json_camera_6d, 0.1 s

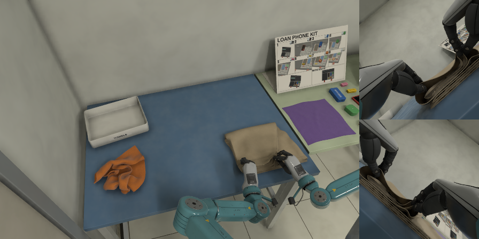R 422 167 1080, -27 -16 95, -27 -93 -24, 0, tips 15 42 125, 26 49 125, 5 50 125. L 279 188 1071, -2 -21 98, 9 97 21, 0, tips 16 -40 125, 19 -53 126, 4 -47 126. Base. Camera 1781, -6 -66 -75
{"right": {"position": [0.422, 0.167, 1.080], "rotation": [-0.925, 0.316, -0.210, -0.265, -0.935, -0.236], "gripper": 0.000, "thumb": [0.015, 0.042, 0.125], "index": [0.026, 0.049, 0.125], "middle": [0.005, 0.050, 0.125]}, "left": {"position": [0.279, 0.188, 1.071], "rotation": [0.996, -0.091, 0.003, 0.088, 0.973, 0.213], "gripper": 0.000, "thumb": [0.016, -0.040, 0.125], "index": [0.019, -0.053, 0.126], "middle": [0.004, -0.047, 0.126]}, "base": [0.000, 0.000, 0.000]}

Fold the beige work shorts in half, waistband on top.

{"right": {"position": [0.423, 0.173, 1.082], "rotation": [-0.925, 0.315, -0.212, -0.262, -0.934, -0.245], "gripper": 0.000, "thumb": [0.017, 0.063, 0.116], "index": [0.019, 0.036, 0.119], "middle": [0.005, 0.045, 0.122]}, "left": {"position": [0.280, 0.193, 1.072], "rotation": [0.996, -0.091, 0.002, 0.089, 0.971, 0.223], "gripper": 0.000, "thumb": [0.018, -0.063, 0.116], "index": [0.019, -0.037, 0.119], "middle": [0.005, -0.041, 0.122]}, "base": [0.000, 0.000, 0.000]}
